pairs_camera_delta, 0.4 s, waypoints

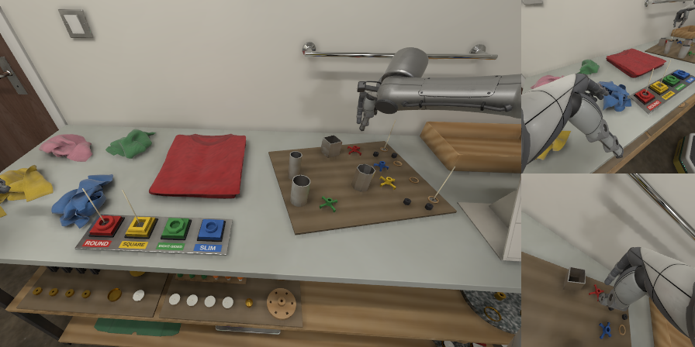R 322 -163 776, -1 73 68, 7 -68 73, 11, tips 15 31 134, 17 69 136, 7 47 80, -11 43 71. L -624 71 521, 48 76 45, -30 62 -73, 104, tips 9 10 133, 25 -112 135, 7 -113 135, -11 -113 131. Base. Head -15 40. Camera 537, 0 -77 -64

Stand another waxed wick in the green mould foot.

R: position x=+151 y=-46 z=+54 rotation rx=+0.6 ry=+1.6 rz=+0.9 grip=+1 thumb thumb_x=+0 thumb_y=+0 thumb_z=+0 index index_x=+0 index_y=+0 index_z=+0 middle middle_x=+0 middle_y=+0 middle_z=+0 ring ring_x=+0 ring_y=+0 ring_z=-1 | L: position x=+0 y=+0 z=+0 | base forward=+0 left=+0 turn_left=+0.0
